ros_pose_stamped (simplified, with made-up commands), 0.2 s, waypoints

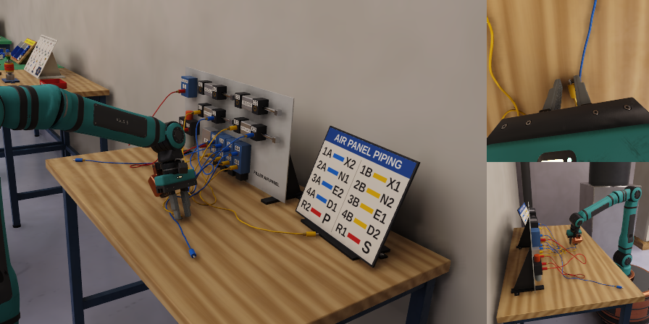R 542 170 18, 12 -34 -93, -95 -32 0, 24. Base. Camera 193 -1059 617, 38 87 -32, 92 -38 5
pose: {position: {x: 0.5418, y: 0.1695, z: 0.0183}, orientation: {x: 0.799, y: -0.573, z: 0.149, w: 0.104}}
gripper: {position: 0.0236}
base: {forward: 0.0000, left: 0.0000, turn_left: 0.000}

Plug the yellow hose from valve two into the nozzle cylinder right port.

pose: {position: {x: 0.5418, y: 0.1697, z: 0.0182}, orientation: {x: 0.799, y: -0.573, z: 0.148, w: 0.105}}
base: {forward: -0.0001, left: 0.0000, turn_left: 0.000}
